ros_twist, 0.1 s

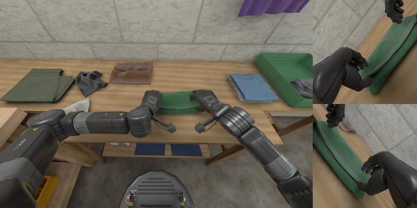R 474 -190 822, 44 -1 -90, 83 38 41, 31, tips 15 24 124, 21 69 125, 4 70 125, -12 70 122, -27 71 109. L 473 1 822, 44 1 -90, -84 36 -41, 30, tips 15 -24 125, 21 -69 126, 4 -70 125, -12 -70 121, -27 -72 110. Base. Head 0 46. Camera 141 -1 1273, 59 0 -81, 0 -100 0

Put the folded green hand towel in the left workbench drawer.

right_twist: {linear: {x: 0.000, y: 0.000, z: 0.000}, angular: {x: 0.00, y: 0.00, z: 0.00}}
right_gripper: {position: 0.031}
right_thumb: {thumb_x: 0.000, thumb_y: 0.000, thumb_z: 0.000}
right_index: {index_x: 0.000, index_y: 0.000, index_z: 0.000}
right_middle: {middle_x: 0.000, middle_y: 0.000, middle_z: 0.000}
right_ring: {ring_x: 0.000, ring_y: 0.000, ring_z: 0.000}
right_little: {little_x: 0.000, little_y: 0.000, little_z: 0.000}
left_twist: {linear: {x: 0.000, y: 0.000, z: 0.000}, angular: {x: 0.00, y: 0.00, z: 0.00}}
left_gripper: {position: 0.030}
left_thumb: {thumb_x: 0.000, thumb_y: 0.000, thumb_z: 0.000}
left_index: {index_x: 0.000, index_y: 0.000, index_z: 0.000}
left_middle: {middle_x: 0.000, middle_y: 0.000, middle_z: 0.000}
left_ring: {ring_x: 0.000, ring_y: 0.000, ring_z: 0.000}
left_little: {little_x: 0.000, little_y: 0.000, little_z: 0.000}
cmd_vel: {linear: {x: 0.000, y: 0.000}, angular: {z: 0.00}}
head: {pan: 0.00, tilt: 0.00}
